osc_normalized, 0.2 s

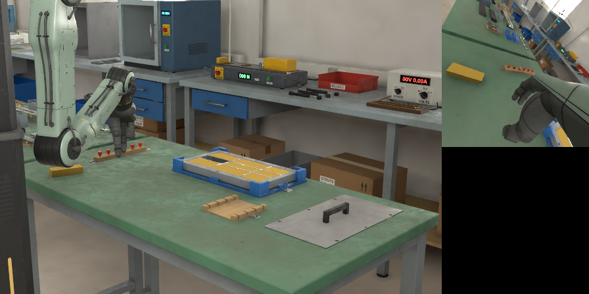R 348 259 96, -3 -8 -100, 48 87 -9, 62, tips 20 15 149, 30 97 150, 8 97 150, -13 49 79. Base. Camera -479 -1552 624, 54 80 -26, 83 -56 0

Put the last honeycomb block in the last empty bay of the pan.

[-0.245, 0.265, -0.005, 0.028, -0.013, 0.176, -0.08, 0.000, 0.000, 0.000, 0.000, 0.000, 0.000, 0.000, 0.000, 0.000, 0.000, 0.000, 0.000, 0.000, 0.000, 0.000]
